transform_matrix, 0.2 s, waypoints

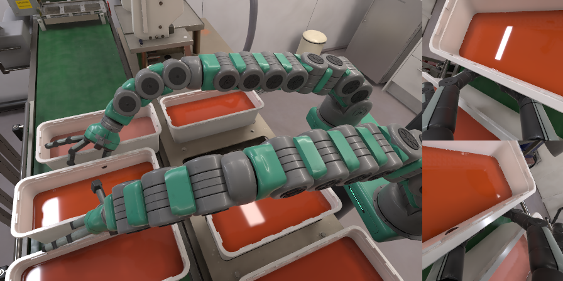R 1015 -8 937, 62 43 -65, 78 -23 59, 56, tips 0 -11 145, 12 20 146, -12 104 128. L 969 160 935, 57 -25 -78, -76 -51 -40, 55, tips 0 10 145, 12 -21 147, -12 -103 128. Camera 752 429 1558, -15 -62 -77, -98 16 7
right matrix: -0.105 0.777 0.621 1.015 0.873 -0.227 0.432 -0.008 0.476 0.588 -0.654 0.937; gripper: 0.056; thumb: 0.000 -0.011 0.145; index: 0.012 0.020 0.146; middle: -0.012 0.104 0.128
left matrix: 0.298 -0.762 0.575 0.969 -0.824 -0.509 -0.247 0.160 0.481 -0.400 -0.780 0.935; gripper: 0.055; thumb: 0.000 0.010 0.145; index: 0.012 -0.021 0.147; middle: -0.012 -0.103 0.128

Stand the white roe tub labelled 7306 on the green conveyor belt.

right matrix: -0.103 0.771 0.629 1.013 0.879 -0.226 0.421 0.002 0.466 0.596 -0.654 0.937; gripper: 0.055; thumb: 0.000 -0.010 0.146; index: 0.012 0.019 0.148
left matrix: 0.313 -0.755 0.576 0.971 -0.828 -0.514 -0.223 0.150 0.464 -0.407 -0.787 0.935; gripper: 0.054; thumb: 0.000 0.011 0.145; index: 0.012 -0.014 0.148; middle: -0.012 -0.104 0.128
